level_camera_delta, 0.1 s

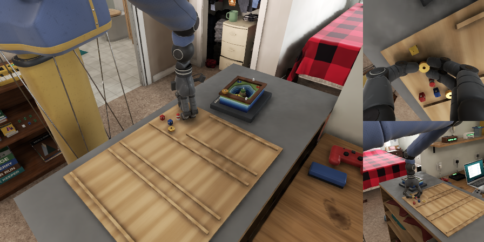R -6 568 750, 0 100 0, 32 0 -95, 15, tips 0 -21 158, 15 16 160, -15 16 160. Camera 1438, -2 63 78, 100 4 0

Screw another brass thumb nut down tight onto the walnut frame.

R500500500500500500485t500504498i500499499m500500499
